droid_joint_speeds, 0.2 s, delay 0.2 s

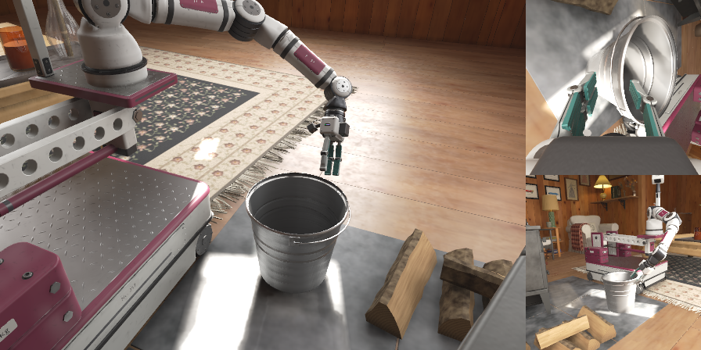R joints 35 98 -52 54 22 60 45, 558 -570 280, -67 -13 -73, -74 26 62, 52. Torso joints 35. Camera -390 -778 886, 76 34 -55, 41 -91 0

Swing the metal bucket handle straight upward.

[0.10, 0.06, 0.02, 0.03, -0.01, -0.14, -0.04, 0.57, 0.000]
